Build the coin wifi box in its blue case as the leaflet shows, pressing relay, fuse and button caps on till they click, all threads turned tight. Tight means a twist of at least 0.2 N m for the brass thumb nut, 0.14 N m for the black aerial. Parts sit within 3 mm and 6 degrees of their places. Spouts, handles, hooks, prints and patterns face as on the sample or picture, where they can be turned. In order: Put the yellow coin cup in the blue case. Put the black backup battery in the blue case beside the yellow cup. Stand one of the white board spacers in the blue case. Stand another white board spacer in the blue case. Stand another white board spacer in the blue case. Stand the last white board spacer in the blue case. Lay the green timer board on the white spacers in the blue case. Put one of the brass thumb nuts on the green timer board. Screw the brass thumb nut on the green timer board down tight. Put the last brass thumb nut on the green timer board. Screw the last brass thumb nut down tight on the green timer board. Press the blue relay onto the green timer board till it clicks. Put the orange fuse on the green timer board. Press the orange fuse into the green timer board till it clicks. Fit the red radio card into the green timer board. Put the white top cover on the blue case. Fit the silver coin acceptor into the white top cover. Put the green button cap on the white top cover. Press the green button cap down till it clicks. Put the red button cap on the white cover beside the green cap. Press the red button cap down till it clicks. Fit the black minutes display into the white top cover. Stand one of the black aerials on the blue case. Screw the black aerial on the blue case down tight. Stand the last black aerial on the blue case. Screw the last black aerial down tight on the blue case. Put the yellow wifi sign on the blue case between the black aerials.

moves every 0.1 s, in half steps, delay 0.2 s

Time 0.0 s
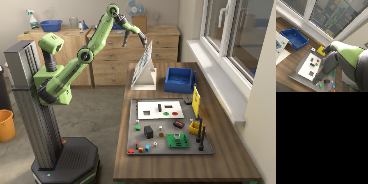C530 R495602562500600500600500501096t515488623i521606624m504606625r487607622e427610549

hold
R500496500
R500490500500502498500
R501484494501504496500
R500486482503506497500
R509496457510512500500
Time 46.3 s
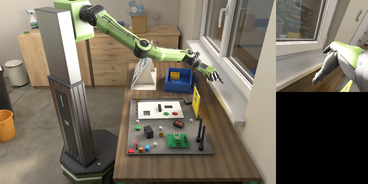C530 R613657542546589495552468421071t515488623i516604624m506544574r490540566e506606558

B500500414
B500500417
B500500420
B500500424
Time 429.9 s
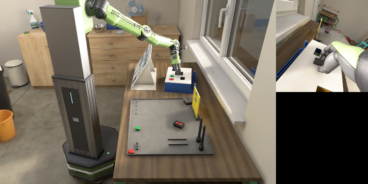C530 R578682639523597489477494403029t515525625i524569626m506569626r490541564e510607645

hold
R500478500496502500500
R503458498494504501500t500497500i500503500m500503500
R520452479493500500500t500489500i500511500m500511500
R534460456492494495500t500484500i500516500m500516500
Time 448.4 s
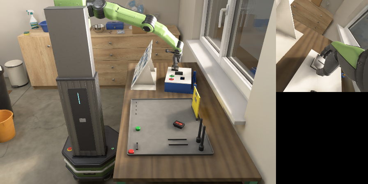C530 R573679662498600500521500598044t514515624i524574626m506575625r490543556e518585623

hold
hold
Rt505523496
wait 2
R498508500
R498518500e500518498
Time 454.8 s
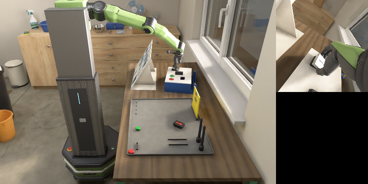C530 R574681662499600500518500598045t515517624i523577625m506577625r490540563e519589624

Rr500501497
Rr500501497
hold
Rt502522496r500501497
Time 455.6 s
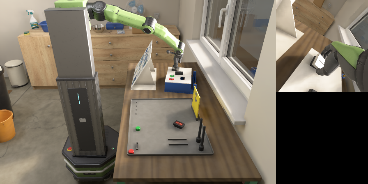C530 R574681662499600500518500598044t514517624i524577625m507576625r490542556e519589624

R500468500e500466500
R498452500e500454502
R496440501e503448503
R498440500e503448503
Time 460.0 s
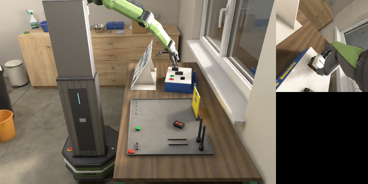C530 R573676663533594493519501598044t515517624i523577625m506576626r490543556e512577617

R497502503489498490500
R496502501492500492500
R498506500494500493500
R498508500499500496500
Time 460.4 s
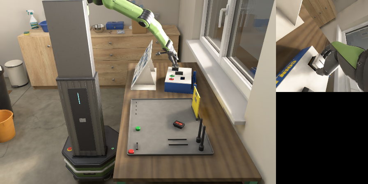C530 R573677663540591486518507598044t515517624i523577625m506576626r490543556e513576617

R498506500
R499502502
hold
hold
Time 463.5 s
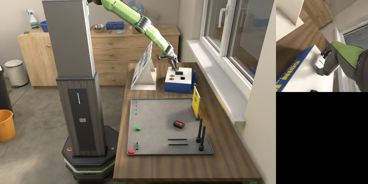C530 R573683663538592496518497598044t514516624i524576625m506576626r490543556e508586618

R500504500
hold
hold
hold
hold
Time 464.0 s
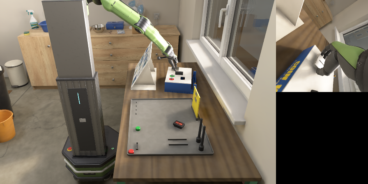C530 R573683663539592496518496598044t514516624i524576625m506576626r490543556e507587619

Rt501513498i500495500m500494499
Rt500501500i500499500m500499500
Rt500499500i500501500m500501500
Rt500498500i500503500m500503500
Rt500498500i500505500m500504500
R500504498t501495500i500510501m500508500r500499502
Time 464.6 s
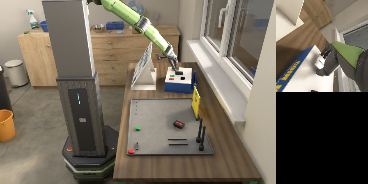C530 R573683663539592497518496598047t514514624i524576625m506576626r490543556e507587619

Rt501494500i501512501m500507500r500499505
Rt501496500i501513501r500499505
Rt500499500i501511500r500499505
Ri501508500r500499505
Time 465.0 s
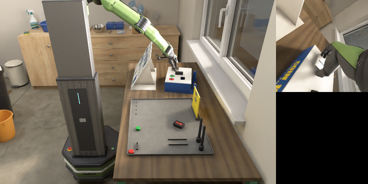C530 R573683663539592497517496598058t515509624i523581625m506584626r490542558e507587619

Rr500499504
Rr500499503
Rt501503500i501500500m500499499
Rt501511500i500495500m500495499r500500499
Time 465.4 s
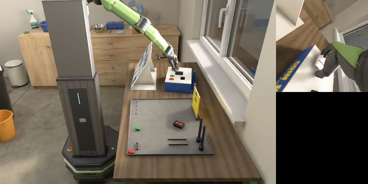C530 R573683663539592496518496598065t515507624i523591625m506585626r490541565e507587619

Rt501519498i500491500m500492498r500500497
Rt502521498i500488500m500491499
Rt501512498i500491500r500500497
Rt501508499r500500497
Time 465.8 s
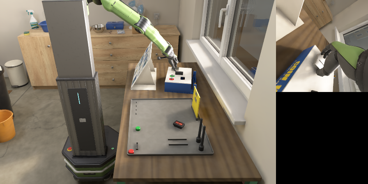C530 R573683663539592496518497598052t515516624i523588625m506579624r490540564e507587619

R500500500t500498500i501502500m500501501
R502484500497498505500t500497500r500501498
R505464497496496509500r500501501
R507450494497500515500i501500500r500500502
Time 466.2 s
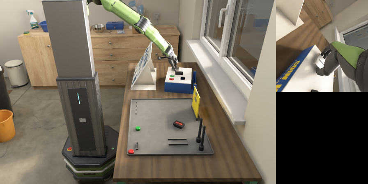C530 R573683663538592496518497598050t515516624i523584625m506579625r490540561e507587619

R503452493499506521500t500505500i500494500m500495500r500499506
R494466493499514523500t500501500i500496500m500499500
R488482494499522521500t500507500m500497499r500500502
R485494495498524517500t500502500i500496500m500498500r500500501
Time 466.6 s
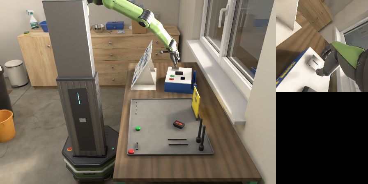C530 R573674662527596495519500598048t515516624i524583625m506577625r490540564e513576618

R485500495499522513500i500495500
R489504496500518508500i500495500
R491504498501514506500i500499500
Rt501509499i500497500m500496499r500500499
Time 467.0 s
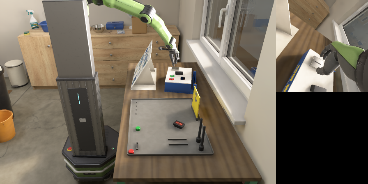C530 R570673660515598491535504594042t515519624i524578625m506575625r490540566e515570618

R498500499t500499500i500499500m500499500r501500500
Rt500507499i500495499m500496499r500500499
Rt499496501i500499500m500502501r500500501
hold
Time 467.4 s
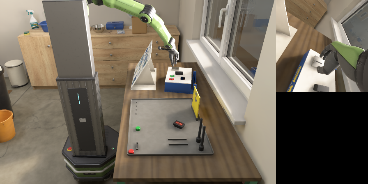C530 R569673660513599490539504592036t515522624i524575625m506572625r490540566e516569618

B500500495
Rt500498500m500501500 B500500486
B500500475
R501500496 B500500465
B500500456
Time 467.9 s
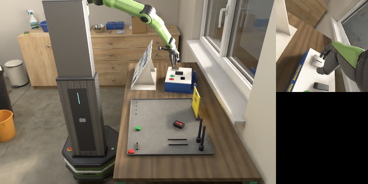C530 R570673658513599490540504591039t515520625i524574625m506574626r490540566e516569616

R499500498500502500500 B500500448
R499500498 B500500441
B500500435
B500500429
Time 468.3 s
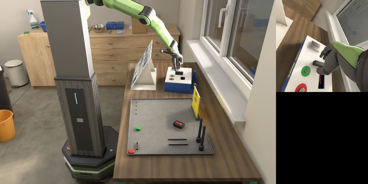C530 R573674636511599489551504586040t515519624i524574625m506574625r490540566e514569601

B500500424
R499500498 B500500420
B500500417
B500500415
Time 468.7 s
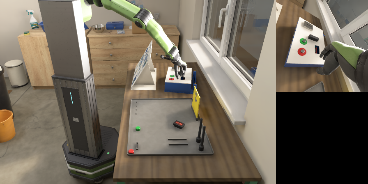C530 R572674599509599486568504573040t515519624i524574625m506574625r490540566e507569577

B500500415
R500498500 B500500417
B500500418
B500500421
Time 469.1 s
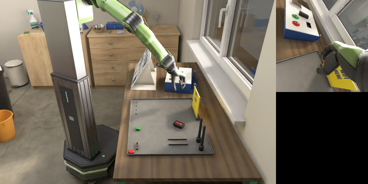C530 R561674557505599485584504555040t515519624i524574625m506574625r490540566e493569552

B500500425
B500500432
B500500439
R501500503 B500500446
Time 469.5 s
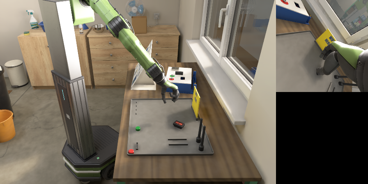C530 R542674520501599484594504534040t515519624i524574625m506574625r490540566e475569531

B500500453
B500500461
R501498503 B500500471
B500500481
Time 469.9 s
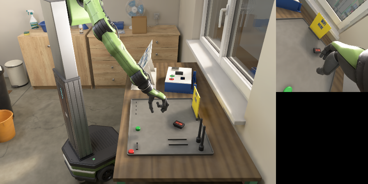C530 R524674498499599484598504518040t515519624i524574625m506574625r490540566e459570519

B500500491
R501500504
hold
hold
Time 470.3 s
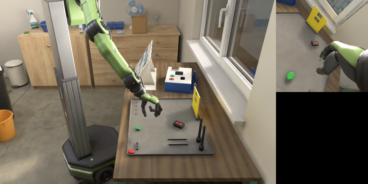C530 R516673490498599484599504512040t515519624i524574625m506574625r490540566e452569515

R500498500500498500500
hold
R500500500
hold
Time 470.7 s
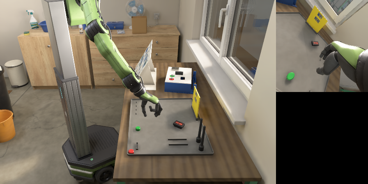C530 R516673490498599484599504512040t515519624i524574625m506574625r490540566e452569515

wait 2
R500506500e500506500
R500520500e500522500
R500538500e500538500
R500546500e498548499
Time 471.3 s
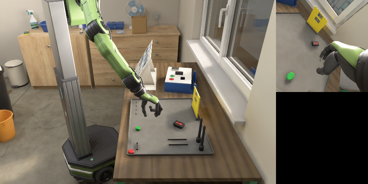C530 R516674490498599484599504513040t515519624i524574625m506574625r490540566e452570516

R502546501e500546500
R502534501e502536501
R500518500e500520500
hold
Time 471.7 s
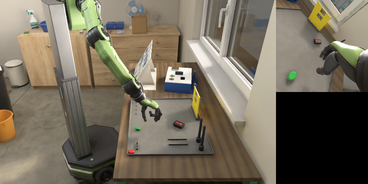C530 R516683491498599484599504513040t515519624i524574625m506574625r490540566e452578516

hold
R494502505502506501500
R492504506504514501500
R489508509505520504500
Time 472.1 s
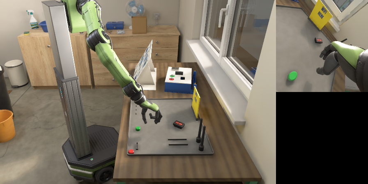C530 R516685490498599484599504513040t515519624i524574625m506574625r490540566e452581515

R486508510506524502500
R483510514506530502500
R481512513506534502500
R479512513506534500500
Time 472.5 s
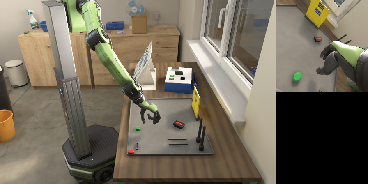C530 R514686492495599488600505500040t515519624i524574625m506574625r490540566e452580515

R478514512506534500500
R478512512505534497500
R478512512503536497500
R478510512501534496500
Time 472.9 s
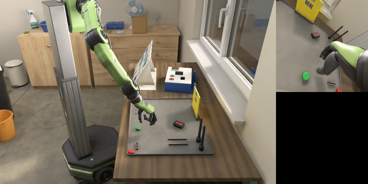C530 R510689495492600494597506476040t515519624i524574625m506574625r490540566e450580514

R478510512501530496500
R478510510502528494500
R481510509502526494500
R483510507502524494500
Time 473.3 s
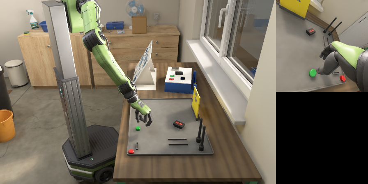C530 R505692498494600498588504453040t515519624i524574625m506574625r490540566e448580514

R483510507501522496500
R483512507499520496500
R485514508499518496500
R488518507501516496500
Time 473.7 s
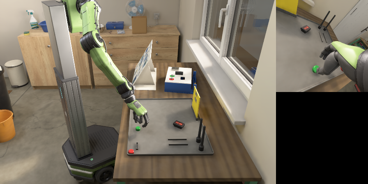C530 R502694499497600500578502438040t515519624i524574625m506574625r490540566e444583515

R488520505501512498500
R493514504
hold
R502500501500500500500
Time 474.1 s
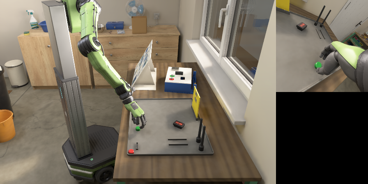C530 R499698500500600500571500429040t515519624i524574625m506574625r490540566e440588516

hold
hold
hold
hold
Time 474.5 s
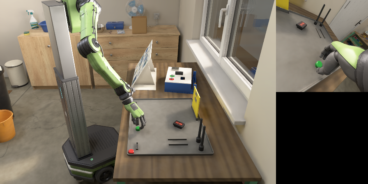C530 R499698501500600500570500429040t515519624i524574625m506574625r490540566e440589517

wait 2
R499510498
R499522498
R498526499
R502520501t500504500i500496500m500495500
R502510501t500505500i500495500
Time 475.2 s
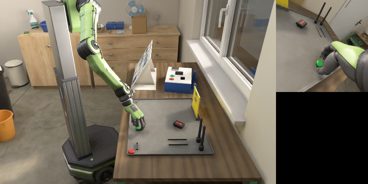C530 R498701500500600500570500429040t515519624i524574625m506574625r490540566e439592518

Rt500505500m500495500
Rt500504500i500495500m500495500
Rt500504500i500495500m500495500
Rt500504500i500495500m500495500
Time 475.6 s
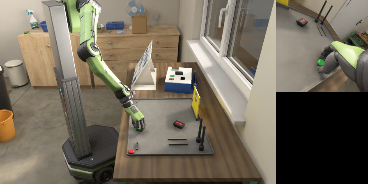C530 R499703500500600500570500429030t515524624i524570625m506569625r490540566e438595520

R500500500t500504500i500495500m500494500
Rt500499500i500495500m500499500
Ri500495500m500500499
Rt501509498i500498499m500495498r500500499
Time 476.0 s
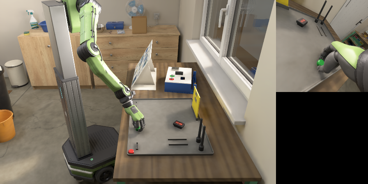C530 R499703500500600500570500429023t515526625i524564626m506564626r490540566e438595520

Rt502518496i499496498m500492497r500500497
R498500501t501515497i499498499m500494498
Rt501515496i499495498m499493497r500500497
Ri499494498m499492497r500500497
